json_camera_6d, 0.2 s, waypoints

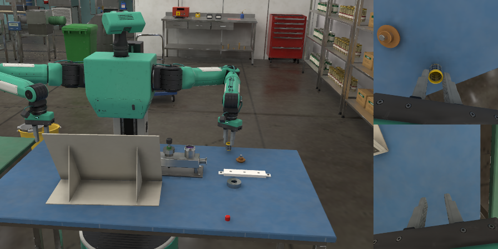R -625 63 1720, -1 94 34, -100 -4 7, 33. L 204 84 1928, -2 94 34, -77 -23 60, 26. Base. Camera 1634, 2 -94 -34
{"right": {"position": [-0.625, 0.063, 1.720], "rotation": [-0.076, 0.340, -0.937, -0.997, -0.037, 0.067], "gripper": 0.033}, "left": {"position": [0.204, 0.084, 1.928], "rotation": [-0.641, 0.249, -0.726, -0.767, -0.231, 0.598], "gripper": 0.026}, "base": [0.000, 0.000, 0.000]}

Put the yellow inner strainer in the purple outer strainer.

{"right": {"position": [-0.626, 0.064, 1.720], "rotation": [-0.076, 0.340, -0.937, -0.997, -0.037, 0.067], "gripper": 0.033}, "left": {"position": [0.183, 0.066, 1.896], "rotation": [-0.641, 0.248, -0.726, -0.767, -0.232, 0.598], "gripper": 0.012}, "base": [0.000, 0.000, 0.000]}
